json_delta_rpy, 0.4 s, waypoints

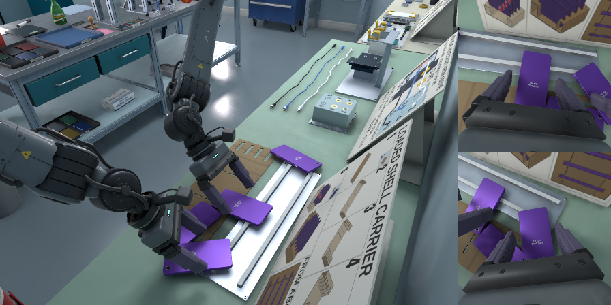R 464 -199 49, 48 34 -81, 61 -79 3, 80. L 456 -39 46, 68 -2 -73, -4 -100 -1, 88. Base. Camera 732 -474 586, -44 65 -62, 84 54 -3

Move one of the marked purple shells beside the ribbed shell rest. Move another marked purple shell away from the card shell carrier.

{"right": {"position": {"x": 0.0, "y": 0.0, "z": -18.0}, "rotation": {"roll": 0.5, "pitch": -0.1, "yaw": -0.5}, "grip": 0.59}, "left": {"position": {"x": 2.8, "y": -0.6, "z": -16.0}, "rotation": {"roll": 0.9, "pitch": 0.2, "yaw": 0.0}, "grip": 0.59}, "base": {"forward": -0.1, "left": 0.0, "turn_left": 0.0}}
